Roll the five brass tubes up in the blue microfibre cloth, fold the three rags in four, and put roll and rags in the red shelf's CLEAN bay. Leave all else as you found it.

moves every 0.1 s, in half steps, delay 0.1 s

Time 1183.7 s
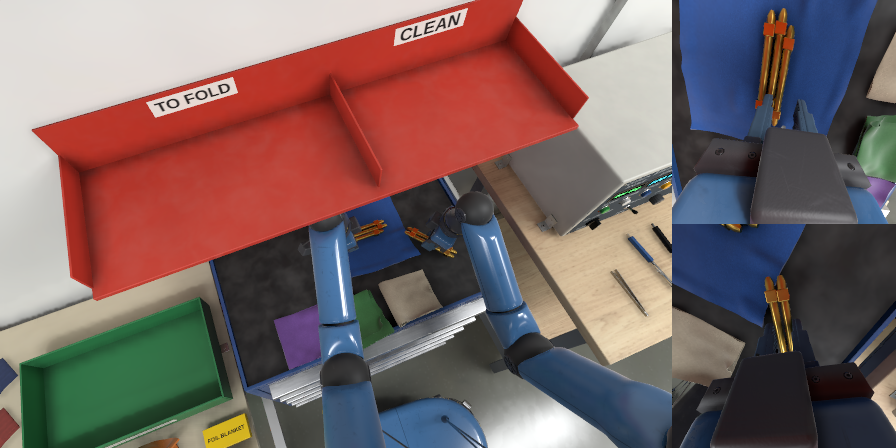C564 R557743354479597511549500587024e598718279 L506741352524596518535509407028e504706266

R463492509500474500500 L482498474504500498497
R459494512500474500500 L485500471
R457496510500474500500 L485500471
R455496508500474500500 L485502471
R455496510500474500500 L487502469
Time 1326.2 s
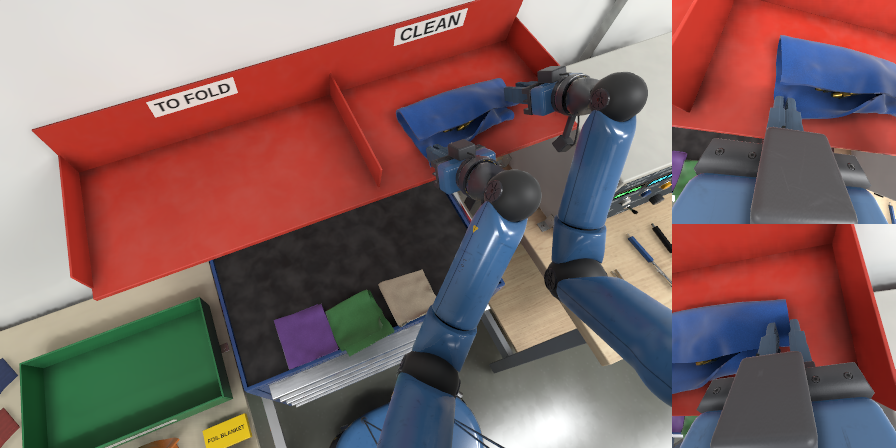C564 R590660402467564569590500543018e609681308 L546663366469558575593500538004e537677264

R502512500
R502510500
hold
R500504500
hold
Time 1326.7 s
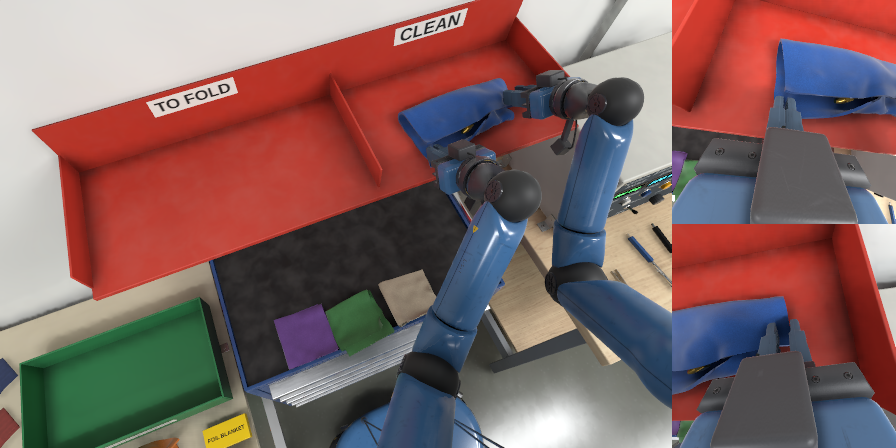C564 R590663403467564569590500543018e610682306 L546662366469558575593499538004e537677264

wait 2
R500504500
R500506500
hold
R500508500
hold
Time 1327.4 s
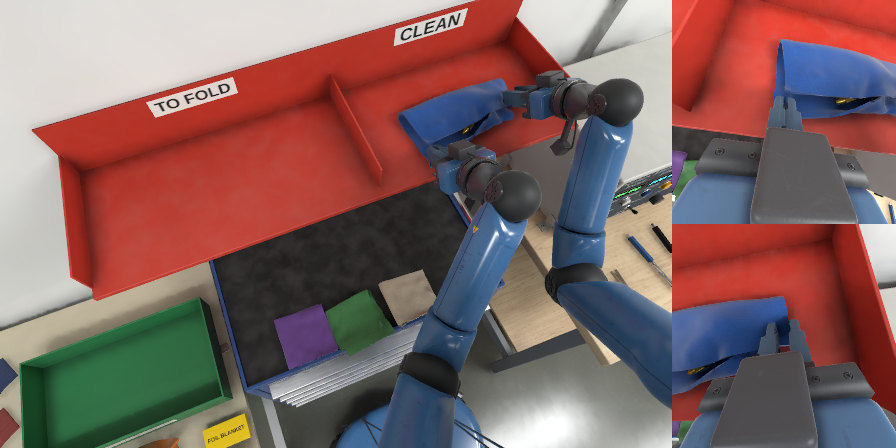C564 R590663403467564570590500543018e610682306 L546662366469558576593499538004e537677264

hold
hold
R500506500498500498497
R500508500
hold
R502508502500500500497
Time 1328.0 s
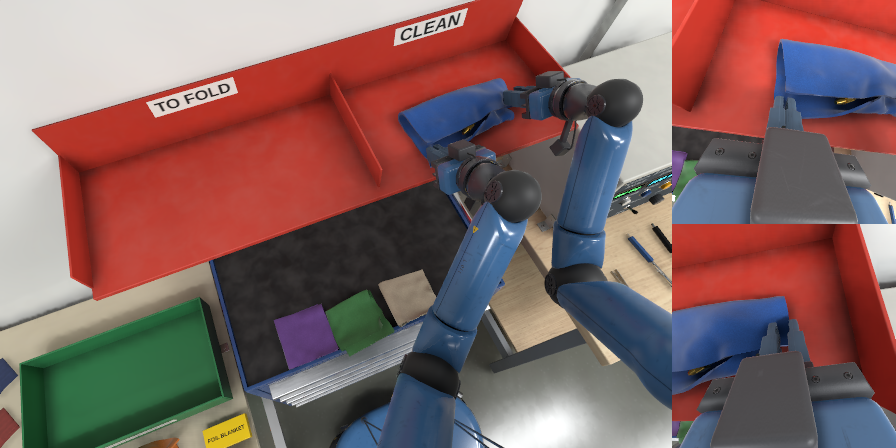C564 R590663403467564570590500543015e610683306 L546662366469558576593499538004e537677264

R502508502
R502508502498500498497
hold
R502508502498500498497
hold
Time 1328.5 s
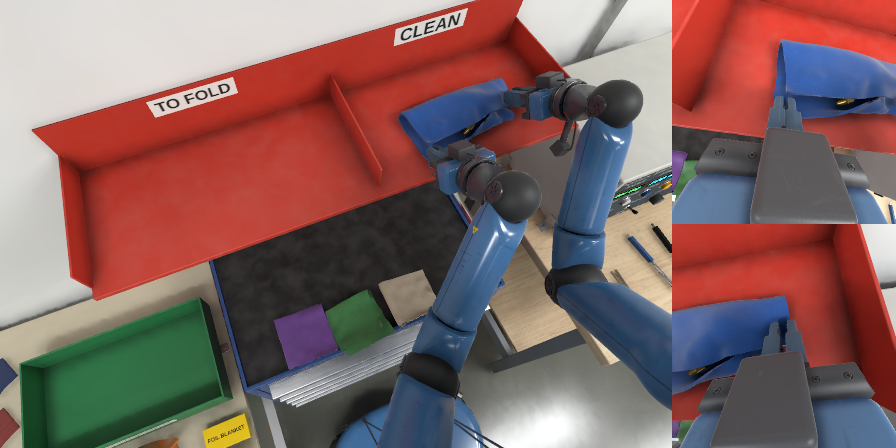C564 R590663403467563570590500543006e610683306 L546662365469558576593499538004e537677264

R502508502498500498497
R502506502
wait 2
R502508502
hold
R502506502
hold
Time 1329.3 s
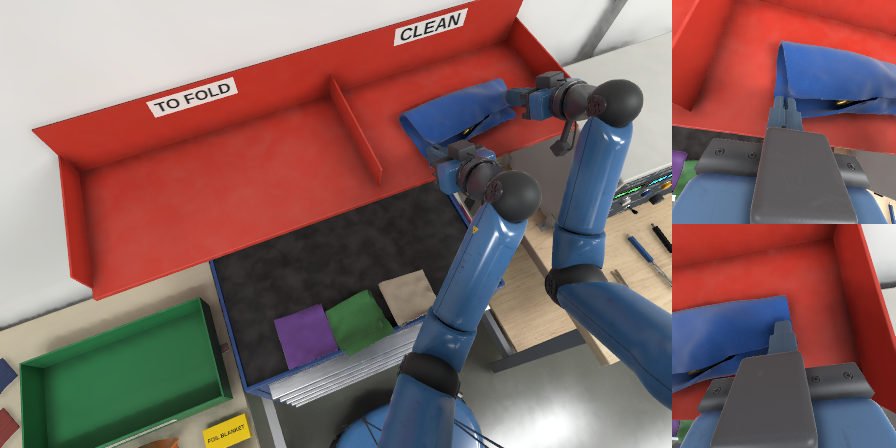C564 R590663403467564570590500543000e610683306 L546662365469558576593499538004e537677264

R502508502
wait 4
R504486500
R508466495
R506472495
R502488498
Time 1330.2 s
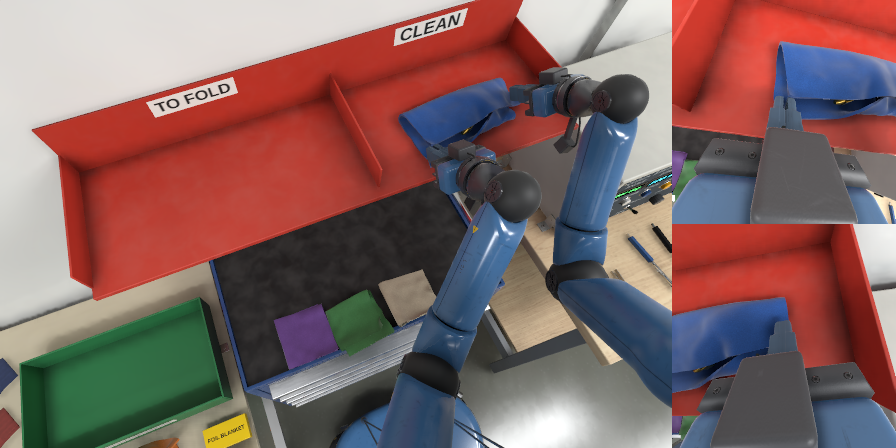C564 R591660402467564569590500543000e610681308 L546663366469558575593500538004e537677264

hold
R498498498
hold
hold
R502500498501496494528
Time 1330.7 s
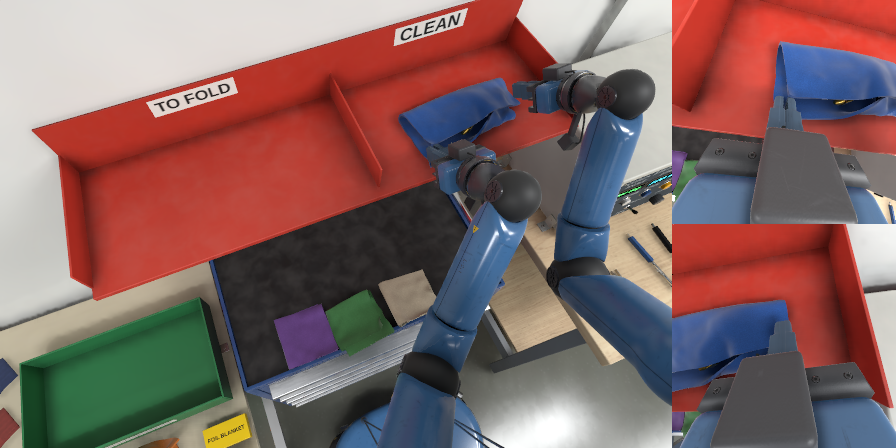C564 R591658402467564569590500543000e610680309 L546662366469558575593499538004e537677264

R501498494505492490500
R503494492509488485500
R503494490510484479500
R503494488510482477500
R503496488510482479500
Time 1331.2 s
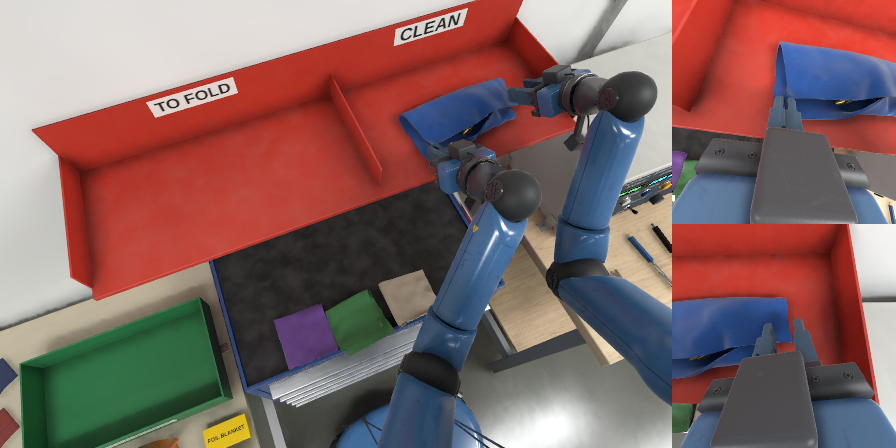C564 R592657400468564570585487551028e610681308 L546662366469558575593500538004e537677264

R505494490512482479500
R505494490512482479500
R503496490510482479500
R503496490510482479500
R503494488510482479500
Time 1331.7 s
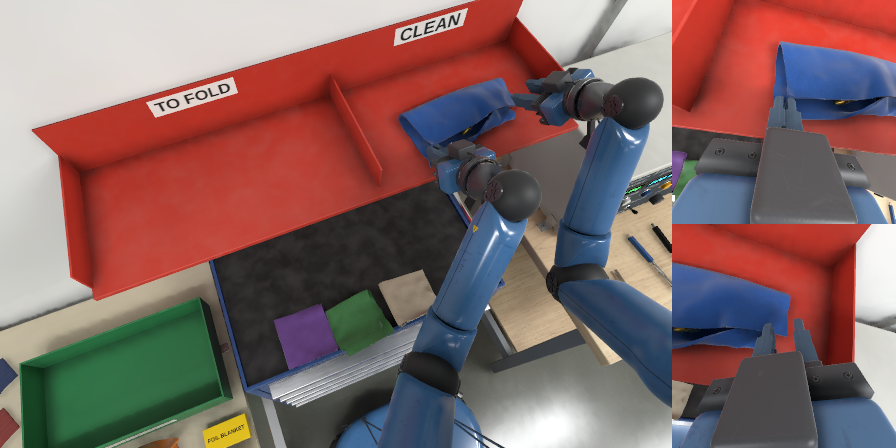C564 R593656398469563571570464562028e610682306 L546663366469558575593500538004e537677264

R503494488512482479500
R503496490512482479500
R503496492510482479500
R503500494510482477500
R504504496512482477500
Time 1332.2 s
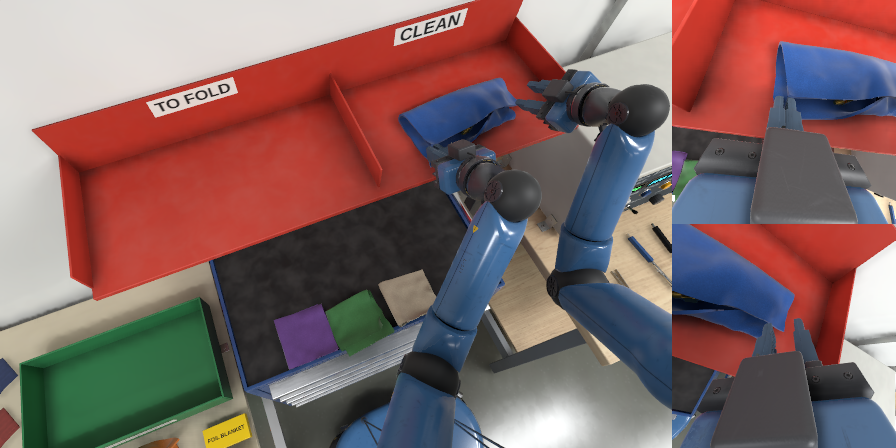C564 R594655395470562573549445567028e611683305 L546662366469558575593500538004e537677264

R504506498512484479500
R504506500510484479500
R502506500510482479500
R502506500510482479500
R504506498512482479500
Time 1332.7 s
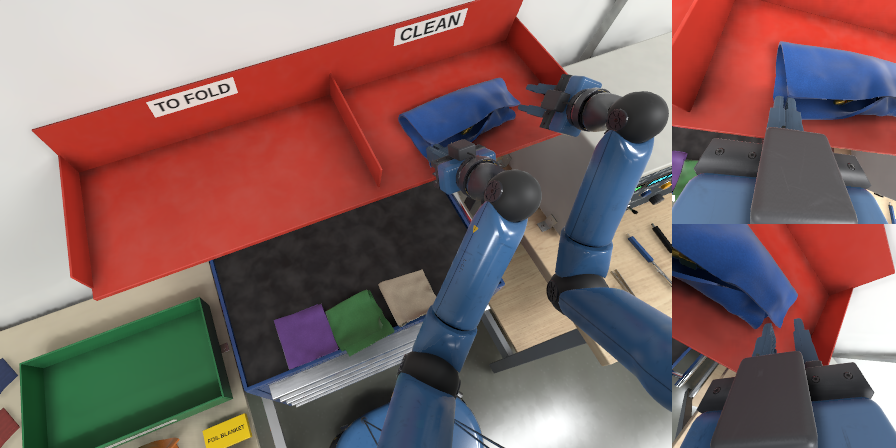C564 R595657394470560574524430567028e611685303 L546662366469558575593499538004e537677264

R504508498512482479500
R504508500510484477500
R504506500510484477500
R504506498512482479500
R504506498510482481500
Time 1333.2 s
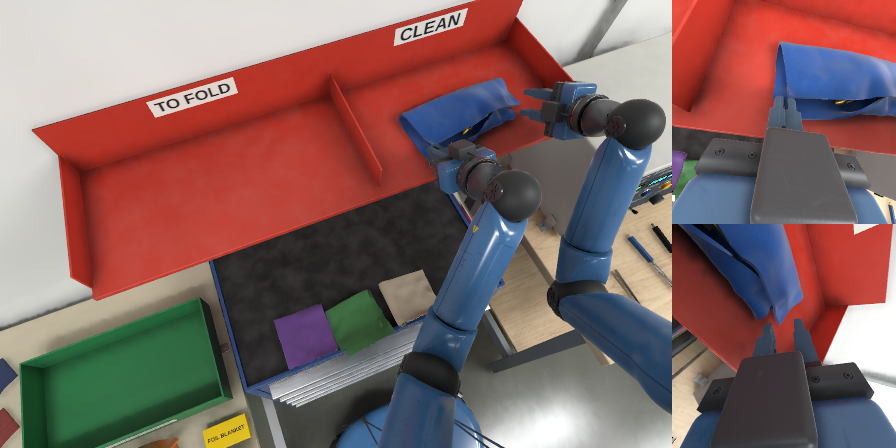C564 R596659394470559575497421561028e612687300 L546662366469558575593500538004e537677264

R502504500509486483500
R502502500507490487500
R500502498503494494500
hold
hold
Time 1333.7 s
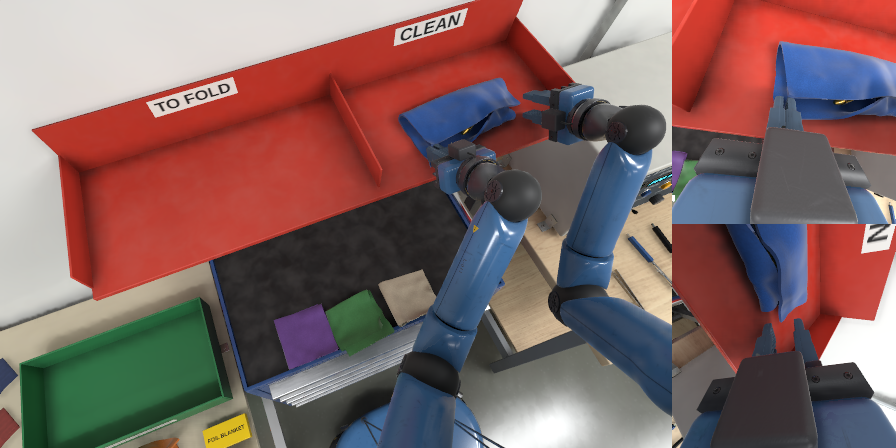C564 R597660394469557576479418553028e612688298 L546663366469558575593500538004e537677264

R487488491500496500500
R474478478502490500500
R459472470502484502500
R447474465502480502500
R436484462504476502500
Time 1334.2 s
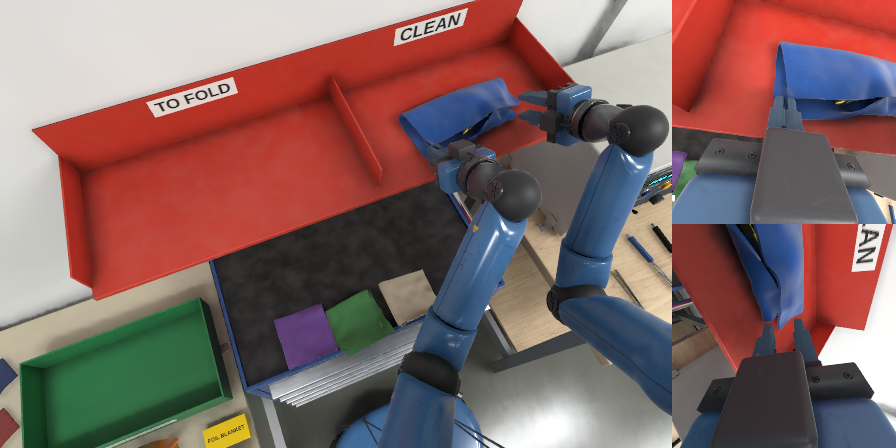C564 R591656390463556574475417551028e611688299 L546663366469558575593500538004e537677264

R430496462502474502500
R431500464502472502500
R433502468502474502500
R442510477502482502500
R453516486
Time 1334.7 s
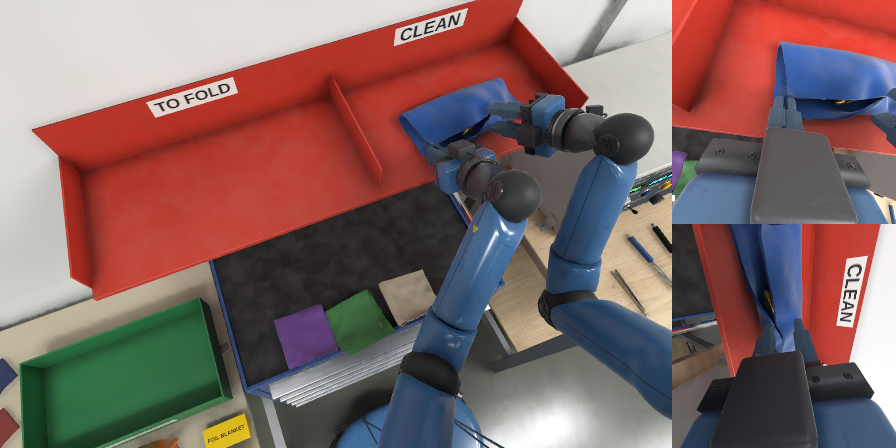C564 R573655380446554565465416541028e607689297 L546663366469558575593500538004e537677264

R467520495500496502500
R480520502
R488518503500500500500
R494512505
R498508502
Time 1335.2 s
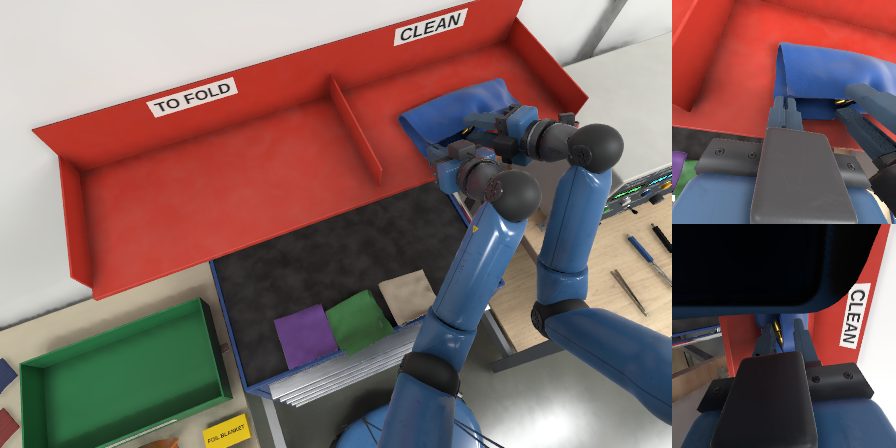C564 R564660379443553563464415539028e604691293 L546662366469558575593499538004e537677264

hold
hold
hold
R498500500498496500500
R498498498498492500500
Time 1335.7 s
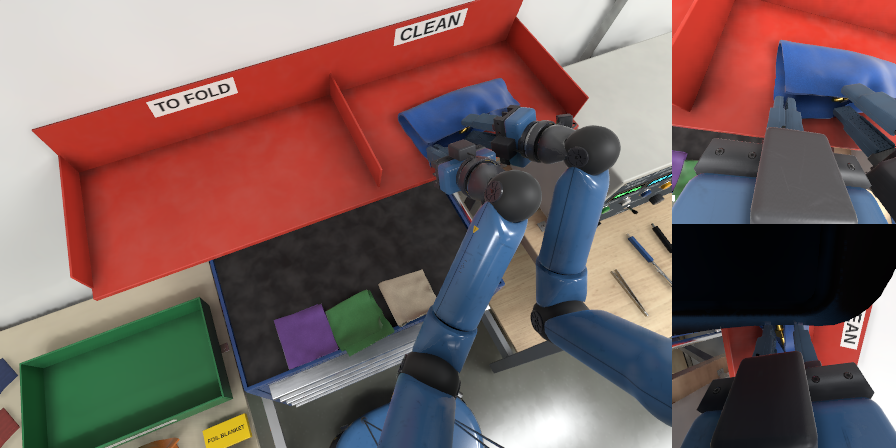C564 R564660379443553563464415539027e604692292 L546662366469558575593499538004e537677264

R493500495498490498500
R489500491498490500500
R485502491
R483504491
R486506497
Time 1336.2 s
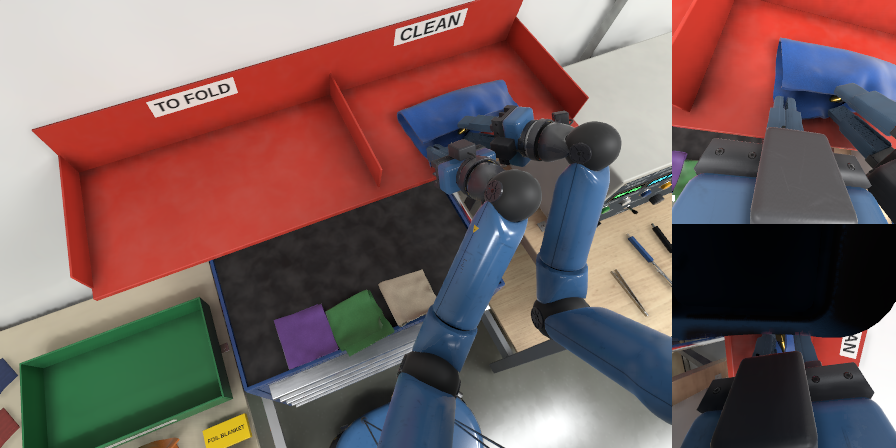C564 R561660377438553558462415537027e604691294 L546663366469558575593500538004e537677264

R488508503
R489508509
R487508515
R488508521
R488508523
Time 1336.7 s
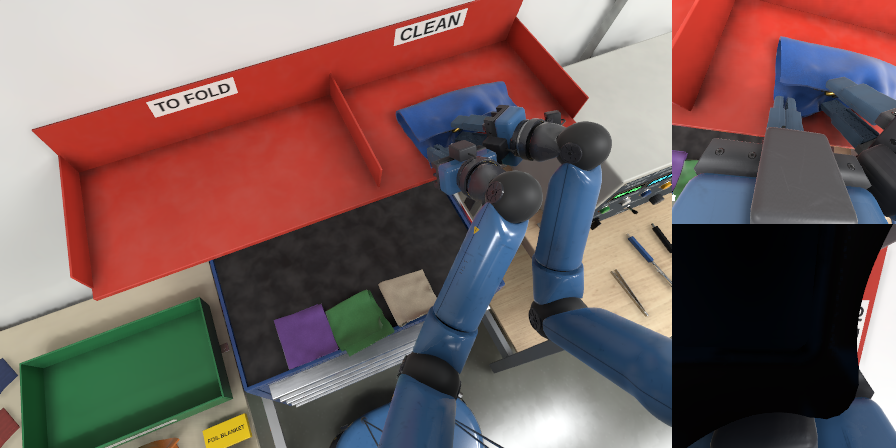C564 R558660379438553558462415537027e603691294 L546662365469558576593499538004e537677264

R488508521
R488508521
R488508521
R488508521
R490508519
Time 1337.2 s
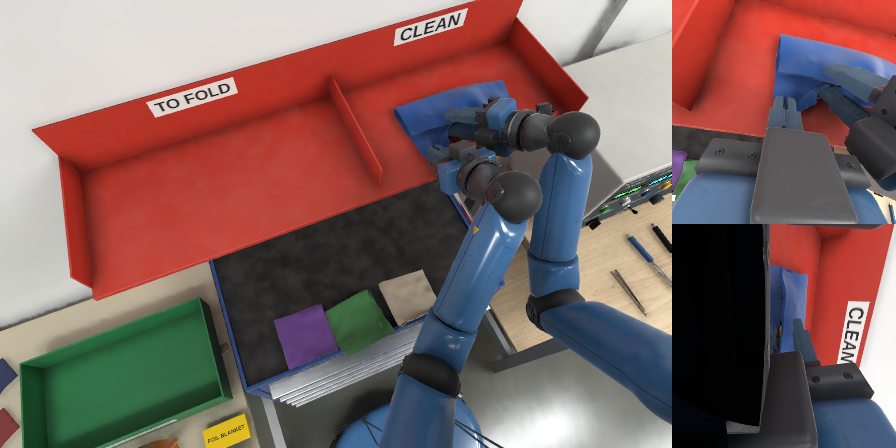C564 R556661384438553558462415537027e601689297 L546662365469558576593499538004e537677264

R491508515
R495508510
hold
hold
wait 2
R500496504500500498500
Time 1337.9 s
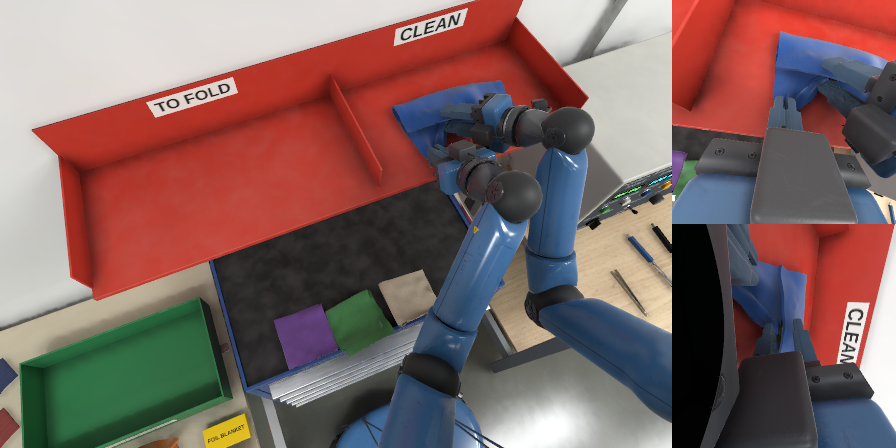C564 R554660385438553558462415537027e601688298 L546662365469558576593499538004e537677264

R504484502
R510476501500502500500
R518472500500504500500
R536468503500508498500
R557468507498514496500
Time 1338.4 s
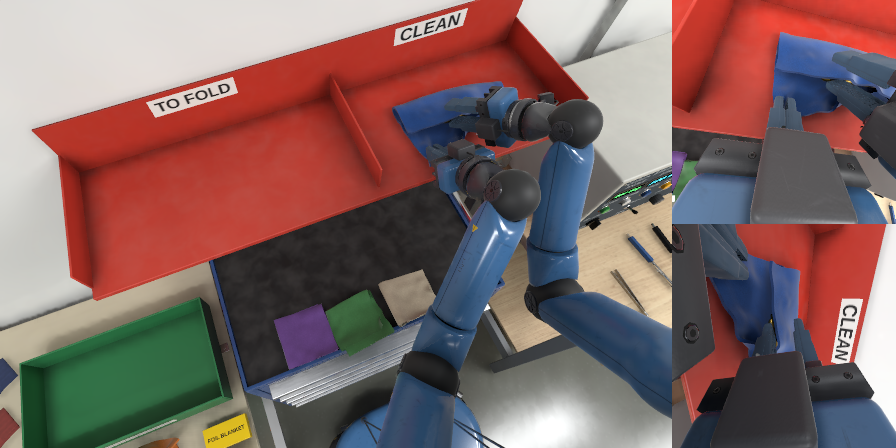C564 R556656386439554559462416537028e601686301 L546663366469558575593500538004e537677264

R567474512496516496500
R570478518496514496500
R572486522498512498500
R574494521500512498500
R574496521500514498500
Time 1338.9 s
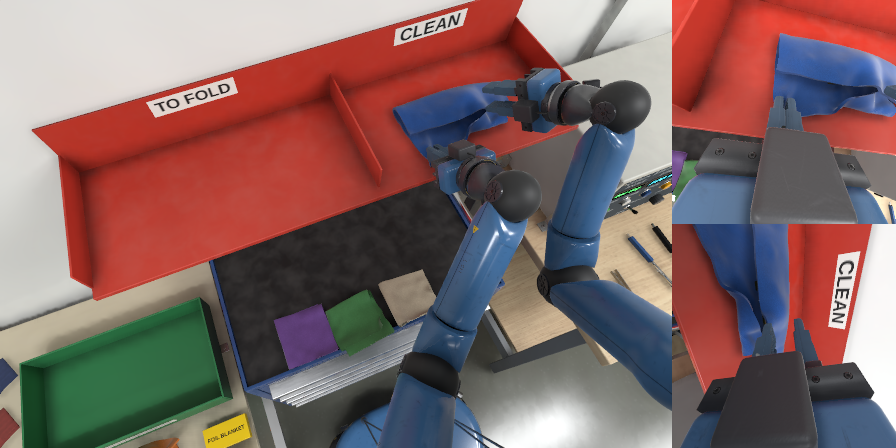C564 R575649390449557564465418544028e607682307 L546662366469558575593499538004e537677264

R572494520498512500500
R560496517498510500500
R543498512500508498500
R523498506
R506498501500502500500
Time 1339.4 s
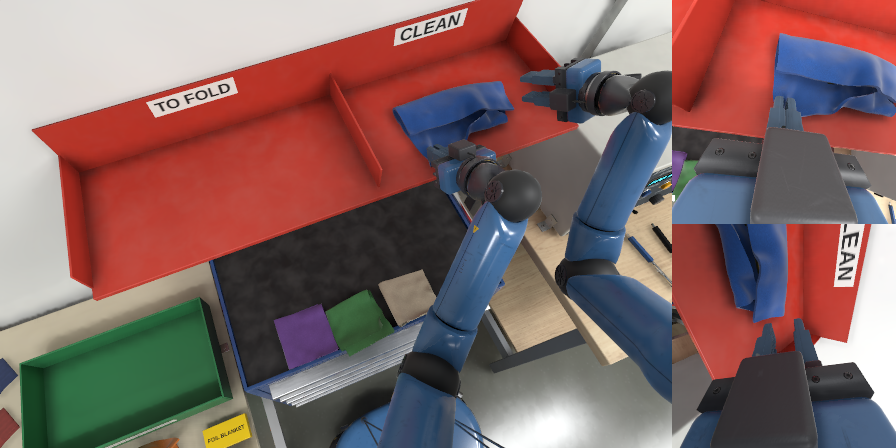C564 R592649395456558569469418549028e614680309 L546662366469558575593500538004e537677264

hold
hold
hold
hold
R484502495498500498500
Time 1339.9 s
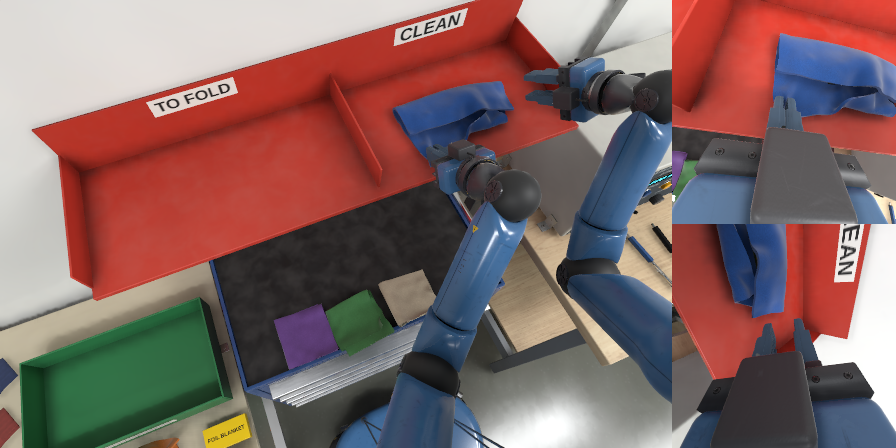C564 R593649395457558569469418549028e615680309 L546663366469558575593499538004e537677264

R463504493494500497500
R445504489489500493500
R432506486487500491500
R430508486487500493500
R434510486487498493500
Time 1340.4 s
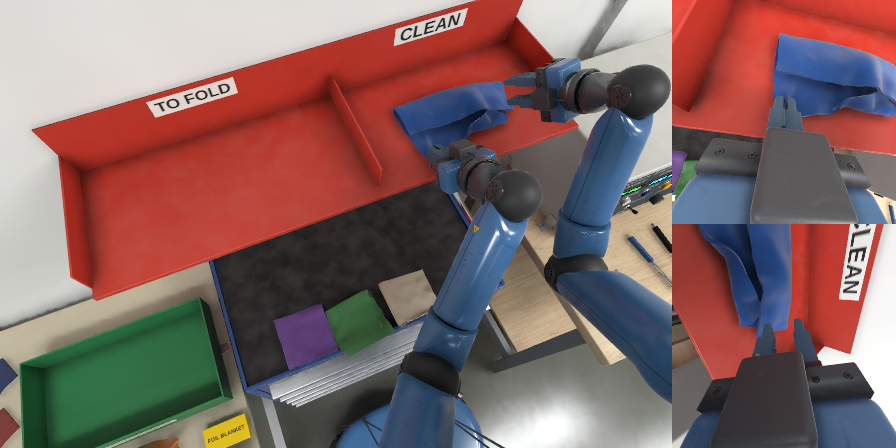C564 R582650393459565565465424555028e607678311 L546663366469558575593500538004e537677264

R440514485489498493500
R447518487489500493500
R459520490491500495500
R471522493494500497500
R486524497
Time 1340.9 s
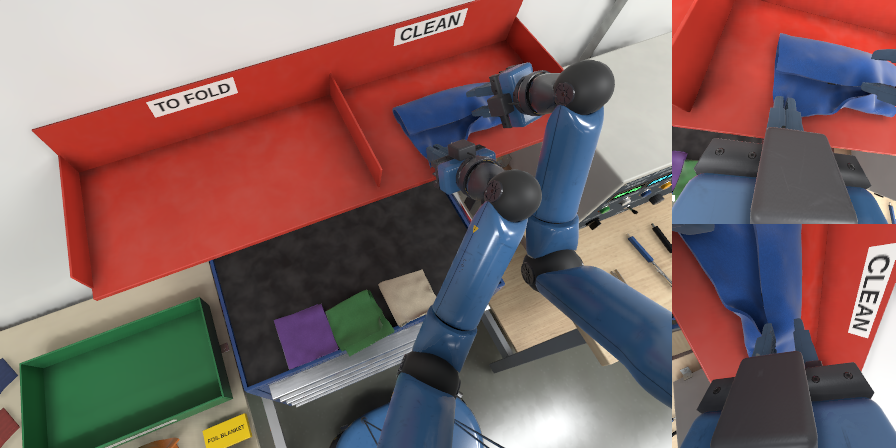C564 R566654390463573557461432562028e597677311 L546662366469558575593500538004e537677264

R494522501
R500518500
R500514500
R500506500
R500502500
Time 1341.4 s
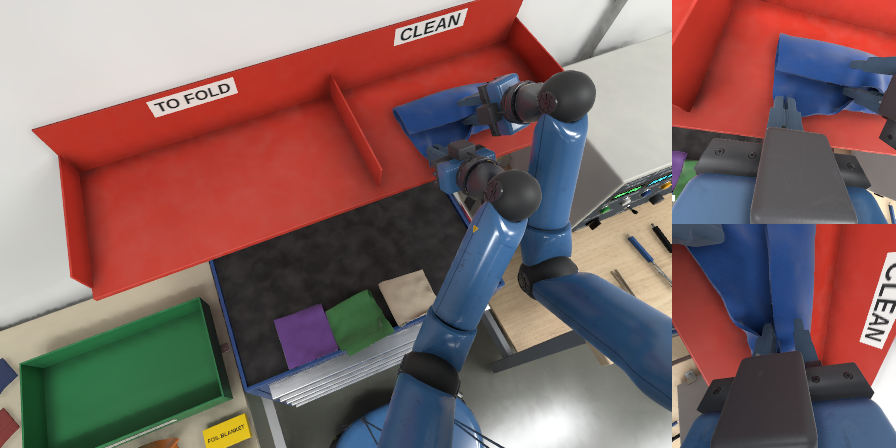C564 R564660390464574556460433563028e596679308 L546663366469558575593500538004e537677264

hold
hold
R502498496
R505498493
R509500489502500500500
R509500487
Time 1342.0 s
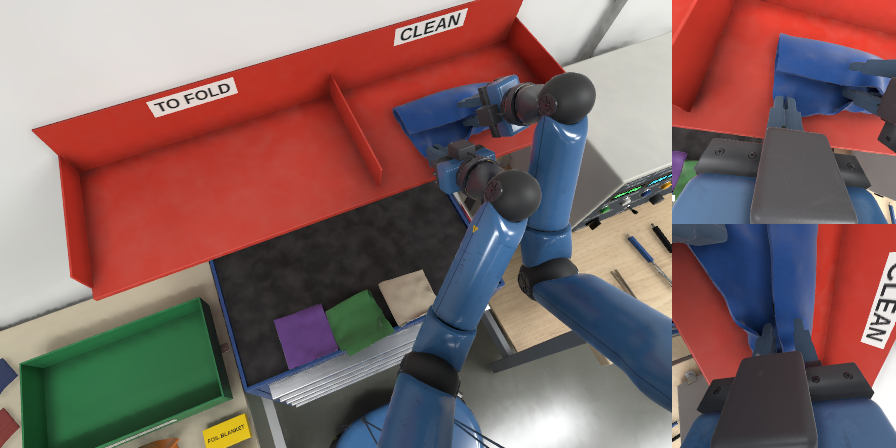C564 R564660389464574556460433563028e596680308 L546663366469558575593500538004e537677264

R509500487
R509500487
R509500487502500502500
R509500487
R507500489
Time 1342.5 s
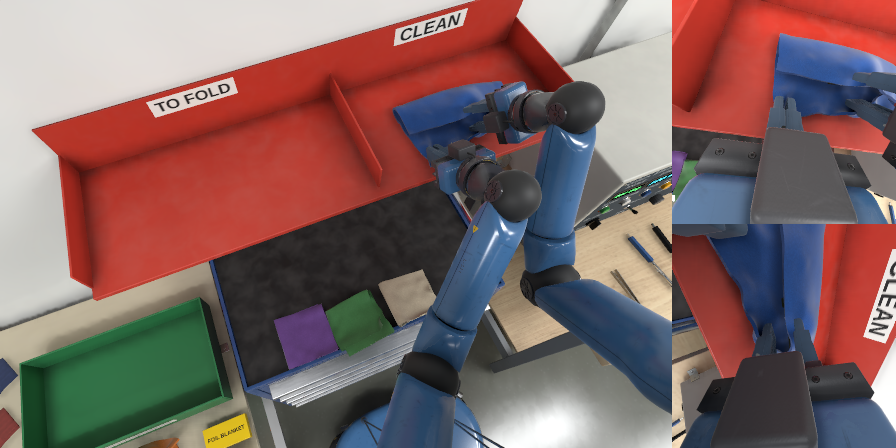C564 R567660386464573558461432562028e598682305 L546663366469558575593500538004e537677264

R505500493
R504500496
hold
hold
R504500498
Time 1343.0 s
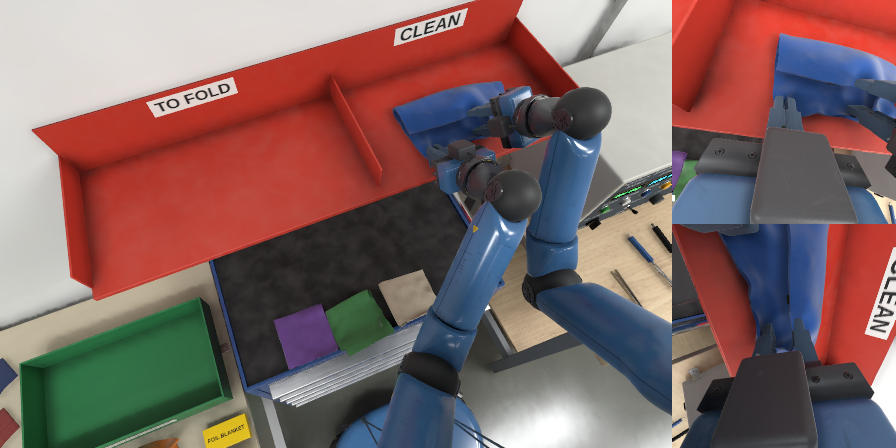C564 R568661384463573558461432561028e599683304 L546663366469558575593500538004e537677264

R506498497
R510498495502500502500
R511500493
R511500493502500502500
R511500493
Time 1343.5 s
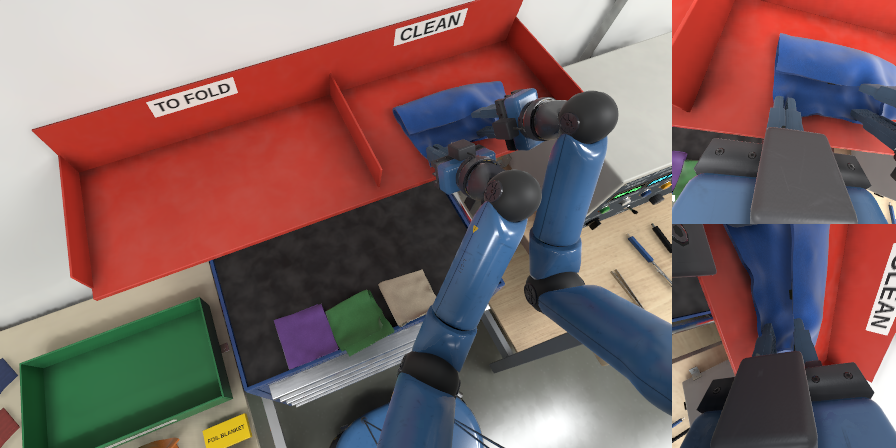C564 R571661383463572559461431561028e600684304 L546663366469558575593500538004e537677264

R513500493502500502500
R513498493
R511498493502500502500
R511500493
R509500493502500500500
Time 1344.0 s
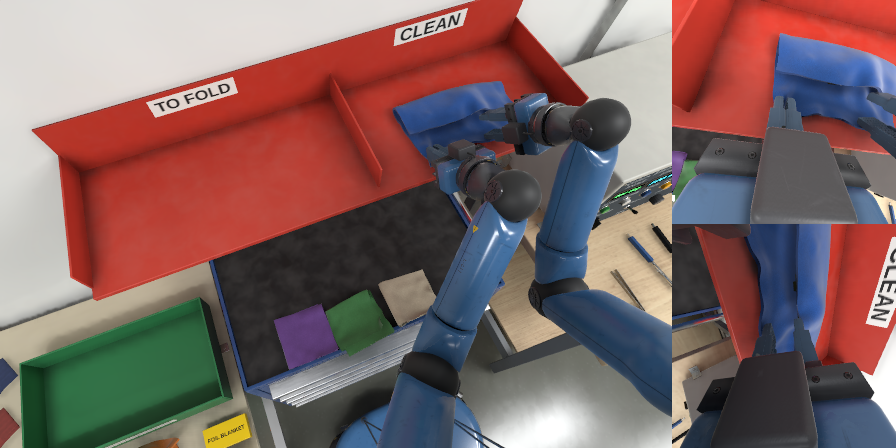C564 R574661381462570560463429559028e602685302 L546663366469558575593500538004e537677264

R508500495
hold
hold
hold
R507490505
R513480513
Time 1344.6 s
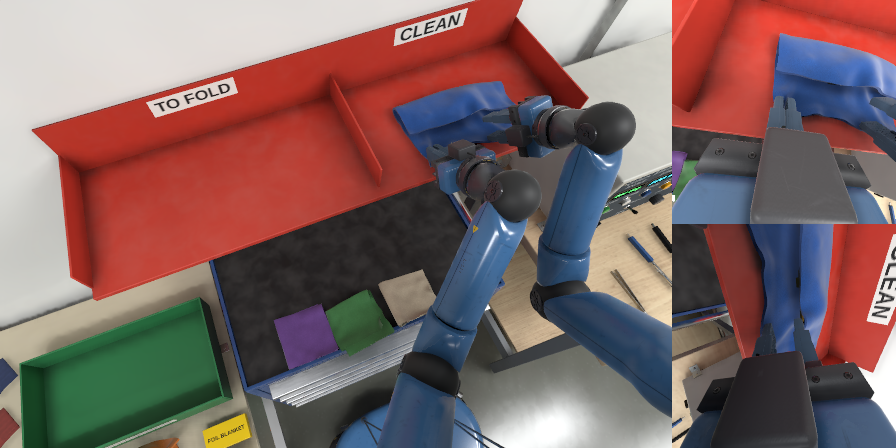C564 R575661380462570561462428559028e603686301 L546663366469558575593500538004e537677264

R520474522498502500500
R525472530498504500500
R527480536498506500500
R530490540498506498500
R532492543498506498500
